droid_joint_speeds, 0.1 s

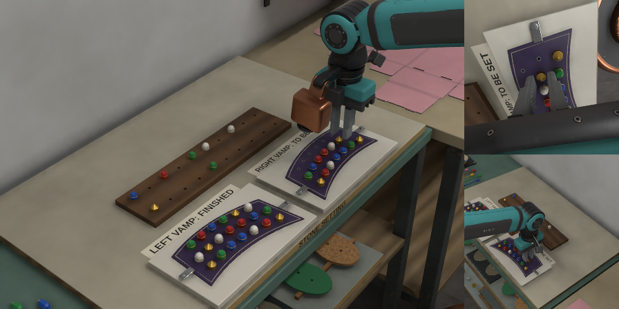R joints -18 -12 122 0 70 -91, 490 141 865, 0 0 -100, -94 -33 0, 18. Camera -405 901 1648, 70 -40 -59, -51 -86 -3

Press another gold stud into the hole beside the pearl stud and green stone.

[0.00, 0.00, 0.00, 0.00, 0.00, 0.00, 0.83]
